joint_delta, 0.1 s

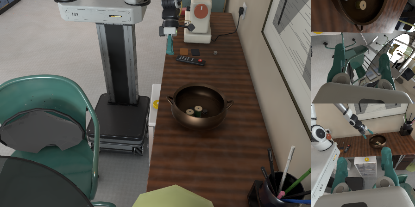R joints 30 16 18 105 -118 -96 -129, 418 -86 1266, -12 95 -27, 99 15 8, 72. L joints 78 24 42 136 -64 -4 -70, 396 364 1020, 55 6 -83, 83 -6 55, 72. Torso joints 750. Camera 1300 397 1545, -74 -8 -67, -10 99 0

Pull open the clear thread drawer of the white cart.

R500499500501500499500500 L294472335497678501555500
